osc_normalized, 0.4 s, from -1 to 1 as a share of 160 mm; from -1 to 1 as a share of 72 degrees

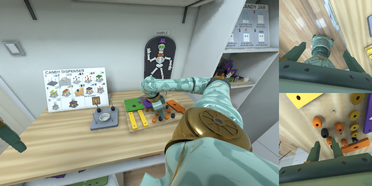R 238 -499 78, -35 -23 -91, 56 -83 -1, 33. L 412 18 285, 0 0 -100, 0 -100 0, 110. Base. Head -60 32. Camera 144 -78 478, 43 -73 -53, -86 -51 0

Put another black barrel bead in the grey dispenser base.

[0.011, -0.002, -0.168, -0.008, -0.004, 0.003, 0.41, 0.000, 0.000, 0.000, 0.000, 0.000, 0.000, -1.00, 0.000, 0.000, 0.000, 0.000, 0.000]
